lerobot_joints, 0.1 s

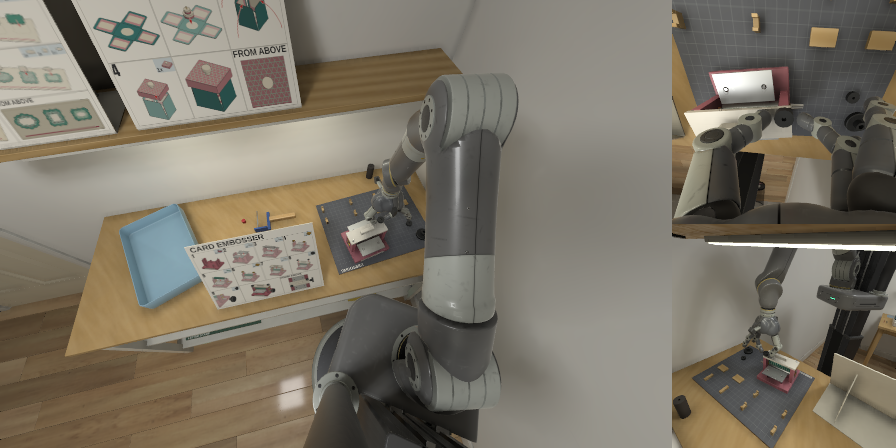R joints -23 45 -3 110 -2 29 61, 531 179 143, 0 1 -100, 61 -79 -1, 34, tips 0 -30 175, 30 109 169, 0 28 177, -30 107 169. Torso joints 927. Base. Head 20 61. Camera 3 179 978, 46 17 -87, 35 -94 0
{"j1.pos": -22.9, "j2.pos": 44.8, "j3.pos": -2.7, "j4.pos": 110.2, "j5.pos": -1.9, "j6.pos": 28.8, "j7.pos": 61.0, "grip.pos": 22, "thumb_x.pos": 0.0, "thumb_y.pos": -29.6, "thumb_z.pos": 175.4, "index_x.pos": 30.3, "index_y.pos": 108.9, "index_z.pos": 169.2, "middle_x.pos": 0.0, "middle_y.pos": 28.0, "middle_z.pos": 177.3, "ring_x.pos": -30.3, "ring_y.pos": 107.2, "ring_z.pos": 168.9, "t1.pos": 926.5, "forward.pos": 0.0, "left.pos": 0.0, "turn_left.pos": 0.0, "pan.pos": 20.2, "tilt.pos": 60.6}

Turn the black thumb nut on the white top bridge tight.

{"j1.pos": -17.5, "j2.pos": 44.2, "j3.pos": 3.6, "j4.pos": 110.5, "j5.pos": -12.1, "j6.pos": 29.1, "j7.pos": 40.5, "grip.pos": 24, "thumb_x.pos": 0.0, "thumb_y.pos": -30.6, "thumb_z.pos": 175.4, "index_x.pos": 30.3, "index_y.pos": 121.6, "index_z.pos": 159.2, "middle_x.pos": 0.0, "middle_y.pos": 29.2, "middle_z.pos": 178.3, "ring_x.pos": -30.3, "ring_y.pos": 119.3, "ring_z.pos": 161.0, "t1.pos": 926.5, "forward.pos": 0.0, "left.pos": 0.0, "turn_left.pos": 0.0, "pan.pos": 20.2, "tilt.pos": 60.6}
